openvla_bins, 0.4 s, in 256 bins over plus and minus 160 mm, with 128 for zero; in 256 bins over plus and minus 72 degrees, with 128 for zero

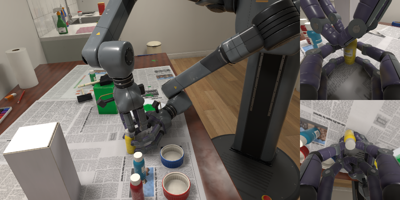R -51 97 721, 14 82 56, -40 -47 79, 19, tips 22 -18 175, 22 20 175, -22 7 176, -22 -6 176. L -63 153 751, -71 54 -45, -67 -33 67, 26, tips 22 22 175, 22 -23 175, -22 -22 175, -22 22 175. Camera 536, -7 -87 -49

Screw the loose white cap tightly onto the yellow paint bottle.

126 134 116 132 195 166 7 128 128 128 128 128 128 128 128 128 128 128 128 128 128 128 128 128 128 19 128 128 128 128 128 128 128 128 128 128 128 128
